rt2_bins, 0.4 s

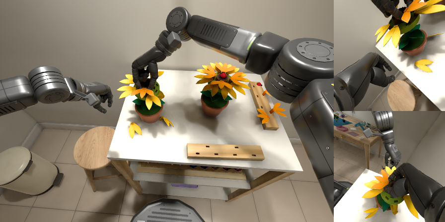R 470 116 987, -36 4 -93, -1 100 4, 4, tips 16 33 124, 16 59 126, 7 44 72, -10 41 64, -21 39 58. L 445 266 903, 0 0 -100, -94 33 0, 7, tips 15 -31 124, 15 -62 125, 7 -44 74, -10 -40 66, -22 -39 59. Base. Head 5 49. Camera 96 9 1359, 61 5 -79, 8 -100 0

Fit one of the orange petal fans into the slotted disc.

0 130 128 129 128 128 128 220 127 123 128 128 130 128 128 128 128 128 128 128 128 128 128 128 128 128 128 128 128 237 128 128 128 128 128 128 128 128 128 128 128 128 128 128 128 128 128 128 128 128
